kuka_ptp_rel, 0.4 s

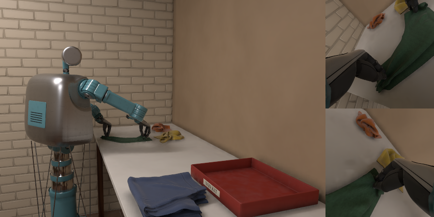R joints 57 44 -71 100 25 -77 80, 537 -254 28, -1 0 -100, 93 -38 -1, 0, tips 16 36 125, 22 50 125, 5 49 125. L joints 77 15 -108 112 27 -87 107, 405 7 28, 0 0 -100, -100 3 0, 0, tips 16 -38 126, 21 -51 126, 5 -48 126. Torso joints 325. Base. Camera -1028 -1483 520, 82 56 -14, 56 -83 1

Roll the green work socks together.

R: PTP_REL {A1 -0.72, A2 -0.03, A3 -0.35, A4 -0.26, A5 -1.41, A6 1.12, A7 0.31}
R: GRIP(32.7)
R: SET_thumb({thumb_x -3.5, thumb_y -50.5, thumb_z 14.6})
R: SET_index({index_x 3.9, index_y 43.5, index_z 11.2})
R: SET_middle({middle_x -0.7, middle_y 30.8, middle_z 5.1})
L: PTP_REL {A1 -0.67, A2 -0.03, A3 -0.40, A4 -0.92, A5 -0.78, A6 0.75, A7 -0.04}
L: GRIP(37.4)
L: SET_thumb({thumb_x -3.6, thumb_y 55.7, thumb_z 14.4})
L: SET_index({index_x 1.9, index_y -44.5, index_z 10.2})
L: SET_middle({middle_x -0.5, middle_y -36.9, middle_z 6.4})
